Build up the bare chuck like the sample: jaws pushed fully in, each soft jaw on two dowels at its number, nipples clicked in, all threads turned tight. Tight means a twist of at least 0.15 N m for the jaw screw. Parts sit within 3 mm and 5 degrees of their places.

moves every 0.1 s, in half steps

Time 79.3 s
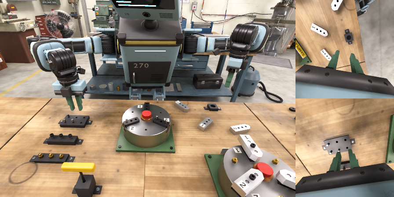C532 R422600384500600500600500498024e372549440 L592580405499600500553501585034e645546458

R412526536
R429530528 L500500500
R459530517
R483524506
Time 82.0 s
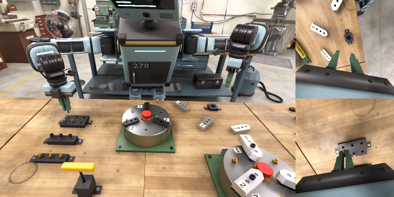C532 R412602389499600500600501497007e365551451 L592580405499600500553501585034e644547458

R599468467
R618482462
R620484462e565480412
R618484464e572476417
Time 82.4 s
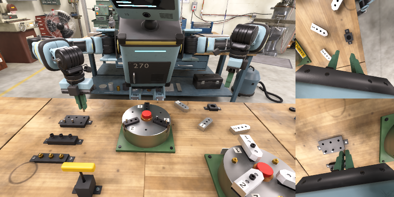C532 R435597381499600501600501497007e378547432 L592580405499600500553501585034e644546458

R618482464e580480422
R618482464e587484427
R618482464e592484434
R618482464e599486441
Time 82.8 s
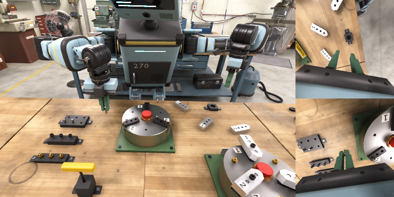C532 R461593373499600500600501497007e397543415 L592580405499600500553501585034e644546458

R616482464e604488448
R608484467e601490460
R593490473e587492472
R559504482
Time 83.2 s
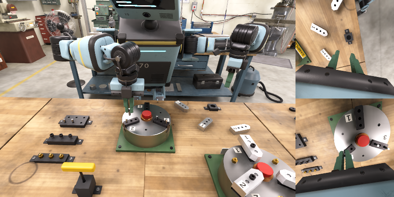C532 R485590366498600500600502497007e420540406 L592580405499600500553501585034e644546458

R528514490
R507514495
hold
hold
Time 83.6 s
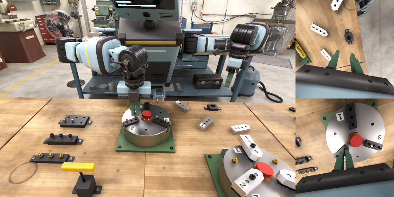C532 R489592365499600500600501497007e423542405 L592580405499600500553501584034e644546458

hold
hold
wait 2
R500502500500498500500
R502506500
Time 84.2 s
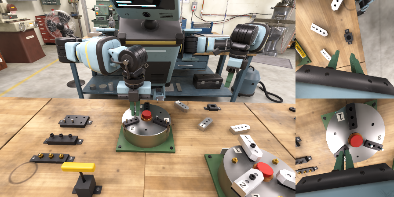C532 R489592365499600500600501498007e423542405 L592580405499600500553501585034e645546458

R502510500
R500514500
R500516500
R500518500
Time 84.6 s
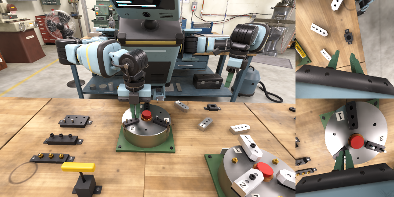C532 R489595365499600500600501498007e423543405 L592580405499600500553501585034e645546458

R500512500
hold
hold
R500500500500500500510
hold
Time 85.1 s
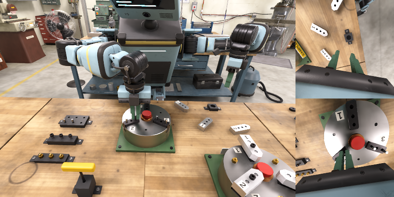C532 R489596365499600500600501498012e423544405 L592580405499600500553501585034e645546458

hold
hold
R500498500
R500486500
R496472501500500500507
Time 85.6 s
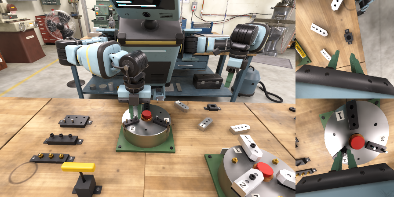C532 R489596365499600500600501498017e423543405 L592580405499600500553501585034e645546458

R469470508
R436478513e439488518
R404496519e413496530
R388512525e397508540
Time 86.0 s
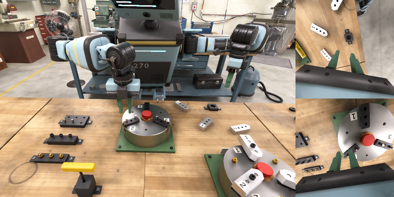C532 R476591368499600500600501498024e411541409 L592580405499600500553501585034e645546458

R381522526e396516550
R379524526e401520557
R379522526e409514562
R379522526
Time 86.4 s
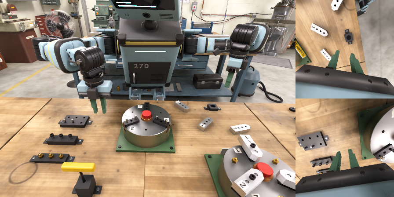C532 R450596373499600500600501498024e389545421 L592580405499600500553501585034e645547458

R379520526
R381524526
R396530524
R417538519e460512555
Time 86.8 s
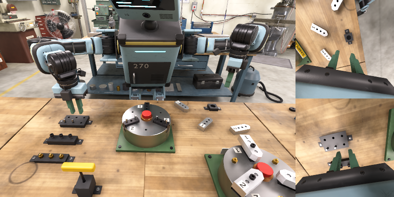C532 R424601379500600500600500498024e373550437 L592580405499600500553501585034e644547458

R450538509
R481532503
R496520501
hold
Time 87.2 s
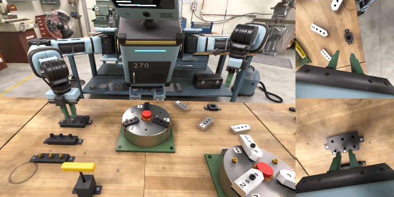C532 R418608380499600500600501498024e370551441 L592580405499600500553501585034e645546459

hold
hold
hold
R502512498
R502524498
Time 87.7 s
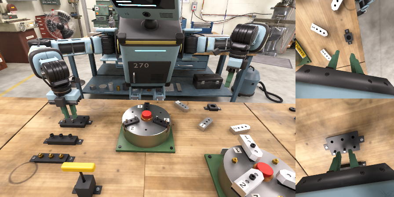C532 R418610380499600501600501498024e370552441 L592580405499600500553501585034e645546459

R500530500
R500528500
hold
R500504500
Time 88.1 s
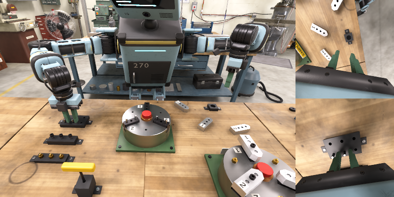C532 R418614380499600500600501498024e371554441 L592580405499600500553501585034e645546459

hold
R500500500500502498476
hold
R500500500500500500500
hold
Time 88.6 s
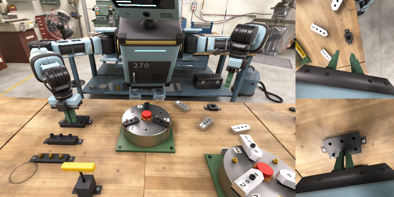C532 R418614380500600500600500497007e370554441 L592580405499600500553501585034e645546459

hold
hold
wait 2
R500486500
R502468500
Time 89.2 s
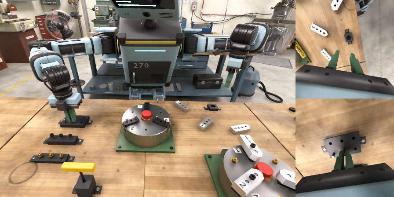C532 R418612380500600501600500497007e370553441 L592580405499600500553501585034e645546459

R508442501500494500500
R524424503500482500500
R563440509500454500500e520474471
R603468514500426500500e535478452
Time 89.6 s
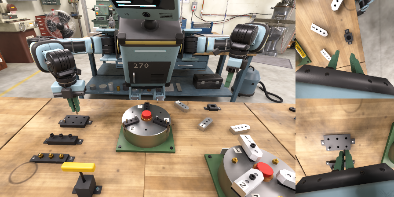C532 R428599382500600500597500523007e373549438 L592580405499600500553500585034e644546458

R621480517500414502500e549484438
R625482517500410500500e560484434
R623484517500410500500
R623482517500412500500
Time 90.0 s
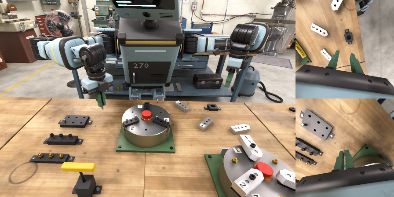C532 R455595386499600500561501580007e385545424 L592580405499600500553501585034e644546458

R623484517500412500500
R623484517500410498500e589488442
R621482517500412498500e594486449
R619482519500414500500e601488454
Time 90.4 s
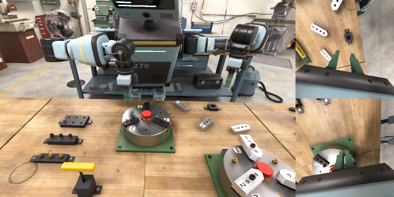C532 R482591390499600500497500600007e405543411 L592580405499600500553501585034e644547458

R611484517500420500500e596492463
R595490513500430500500e584494473
R561502509500454500500
R530514504500476498500
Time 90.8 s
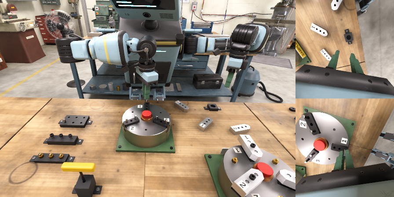C532 R500590393498600500454499589007e423542405 L593580405499600500553501585034e644547458

R510514501
hold
hold
hold
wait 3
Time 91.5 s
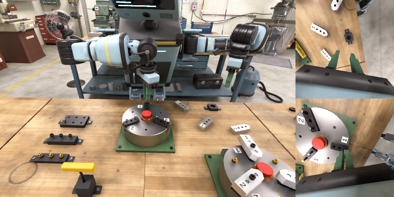C532 R500592393499600500452500588007e424543404 L592580405499600500553501585034e644547458

R500502500
R500506498
R500510500
R500514500
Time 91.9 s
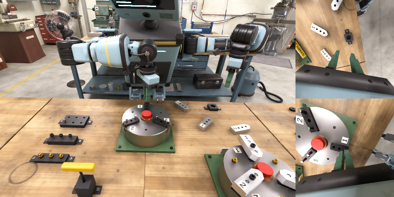C532 R500593393499600500452500588007e424544404 L592580405499600500553501585034e644547458

R500516500
R500518500
R500512500
hold
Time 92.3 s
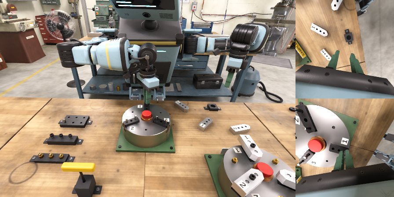C532 R500596392499600500452499588007e424546404 L592580405499600500553501585034e644547458

hold
R500500500500500500510
hold
hold
hold
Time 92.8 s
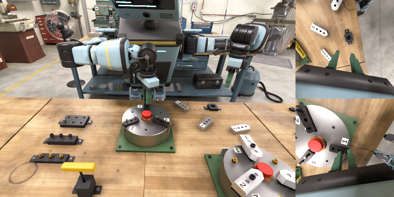C532 R500596392499600500452500588017e424546404 L592580405499600500553501585034e644547458

R500494500
R500482500
R488472498500500500507
R464468495
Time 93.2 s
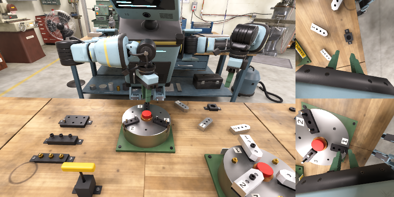C532 R498592392499600500453500588024e423544404 L593580405499600500553501585034e644547458

R435480491e441488518
R407502489e417502527
R391518487e406512535
R387522486
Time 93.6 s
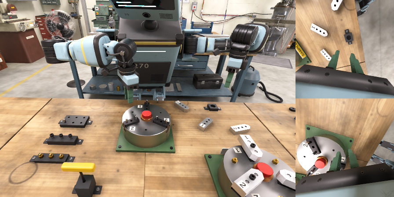C532 R480592390499600500453500588024e406544410 L592580405499600500553501584034e645547458

R387518486
R387520486
R387522484
R387522486e429512561
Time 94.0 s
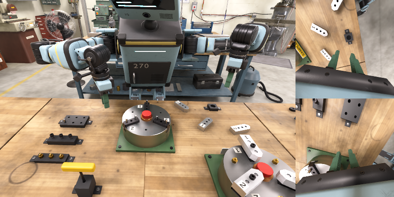C532 R452597386500600501452499588024e387549422 L592580405499600500553501585034e645547458

R387520486e435508564
R387520486e443510563
R387520486
R387520484
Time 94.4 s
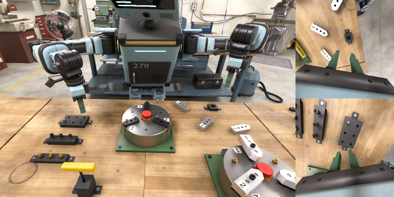C532 R427602383500600501452499588024e374552436 L592580405499600500553501585034e645546458

R393520487
R409518489
R433518491
R464522495
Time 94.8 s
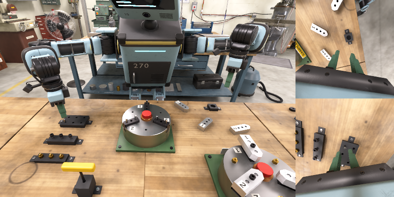C532 R410606381500600501452499588024e368554445 L592580405499600500553501585034e645546458

R488520498
hold
R500502500
hold
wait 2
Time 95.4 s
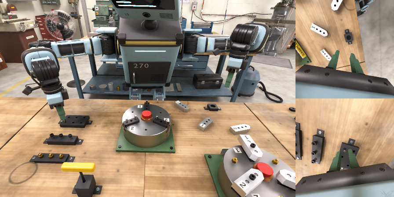C532 R409608381499600501452499588024e368555446 L592580405499600500553501585034e644546458

R500512500
R500524500
R500530500e500500500
R500526500
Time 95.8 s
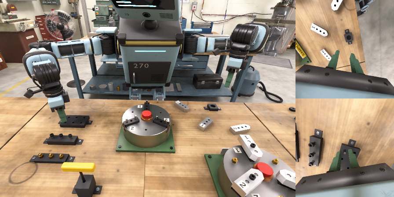C532 R409612381499600501452499588024e368556446 L592580405499600500553501585034e644546458

R500514500
R500506500
hold
R500500500498500500476
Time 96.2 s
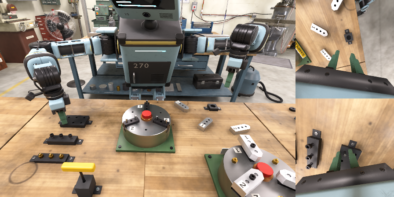C532 R409614381499600501452499588024e368556446 L592580405499600500553501584034e644546458

hold
hold
hold
hold
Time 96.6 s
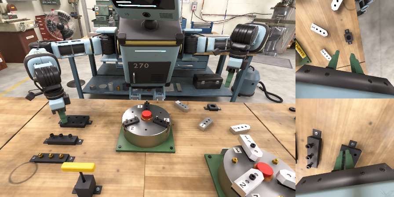C532 R409614381500600500452500588007e368556446 L592580405499600500553501585034e644546458

hold
R500486500
R502470500
R506444501
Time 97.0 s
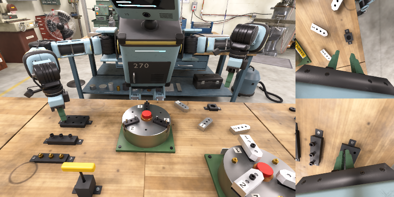C532 R409610381500600500452500588007e368555446 L592580405499600500553501585034e644546458

R516428500
R557442500
R597468501
R615482502e541484439
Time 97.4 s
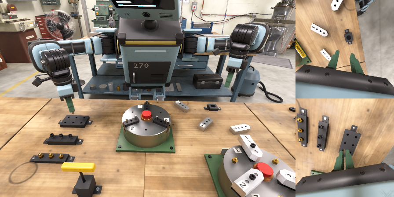C532 R424599381499600500452500588007e371552440 L592580405499600500553501585034e644546458

R621484503e550482434
R621484503e558486431
R619486502e564490432
R617484502e572484435
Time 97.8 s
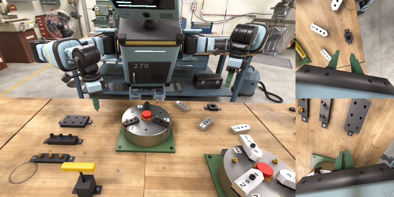C532 R447596382499600500452500588007e384549425 L592580405499600500553501584034e644547458

R617484502e577486438
R619484500e587486439
R619488502e590486446
R619482502
